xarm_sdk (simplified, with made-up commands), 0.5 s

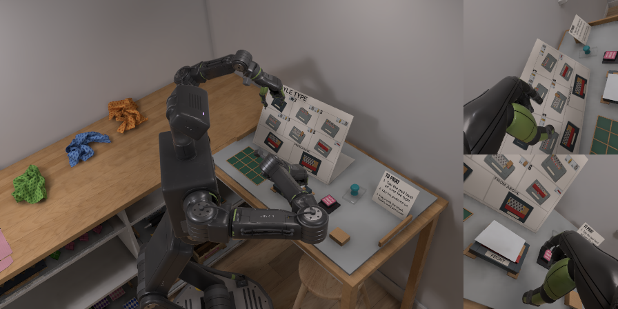R 383 61 133, 2 1 -100, 89 45 2, 57, tips 15 -3 124, 15 96 126, 7 43 74, -10 40 66, -22 39 60. L 376 358 308, 2 0 -100, -98 20 -2, 28, tips 15 -17 125, 15 -76 126, 6 -44 74, -10 -40 66, -22 -39 59. Base. Camera 107 -1128 1438, 4 74 -67, 98 -15 -11
right.set_servo_cartesian([382.8, 60.8, 133.3, 178.6, 0.1, 116.9])
right.set_gripper_position(507)
right.move_thumb(15.1, -2.7, 124.2)
right.move_index(14.9, 95.9, 125.7)
right.move_middle(6.5, 43.2, 74.4)
right.move_ring(-9.7, 40.0, 65.5)
right.move_little(-21.7, 39.2, 59.6)
left.set_servo_cartesian([376.2, 358.1, 307.6, -179.1, 0.1, -101.6])
left.set_gripper_position(246)
left.move_thumb(15.4, -17.2, 124.7)
left.move_index(15.2, -76.3, 125.6)
left.move_middle(6.3, -43.6, 74.0)
left.move_ring(-10.3, -40.0, 65.9)
left.move_little(-21.7, -38.9, 59.4)
base.move(0.0, 0.0, 0.0)

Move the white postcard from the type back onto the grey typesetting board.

right.set_servo_cartesian([390.4, 151.2, 87.6, 178.0, 0.0, 119.3])
right.set_gripper_position(506)
right.move_middle(6.6, 43.2, 74.5)
right.move_little(-21.0, 38.5, 59.3)
left.set_servo_cartesian([342.5, 397.3, 314.4, -180.2, -0.3, -105.1])
left.set_gripper_position(243)
left.move_thumb(15.5, -17.2, 124.7)
left.move_index(15.3, -76.7, 125.7)
left.move_middle(6.3, -43.7, 74.1)
left.move_ring(-10.4, -39.9, 65.9)
left.move_little(-21.4, -39.0, 59.4)
base.move(0.2, 0.0, 0.0)
